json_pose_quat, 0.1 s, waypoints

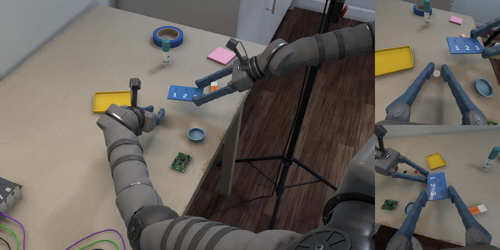R 631 -225 83, 67 47 -57, 58 -82 1, 58. L 702 -108 32, 31 -76 -56, -93 -38 0, 19. Camera 34 497 865, 48 -53 -70, -73 -68 2
{"right": {"position": [0.631, -0.225, 0.083], "rotation": [0.134, -0.845, -0.271, -0.442], "gripper": 0.058}, "left": {"position": [0.702, -0.108, 0.032], "rotation": [0.260, 0.733, -0.495, 0.388], "gripper": 0.019}}

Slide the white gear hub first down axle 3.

{"right": {"position": [0.630, -0.225, 0.083], "rotation": [0.136, -0.848, -0.267, -0.438], "gripper": 0.051}, "left": {"position": [0.702, -0.108, 0.102], "rotation": [0.261, 0.731, -0.498, 0.387], "gripper": 0.018}}
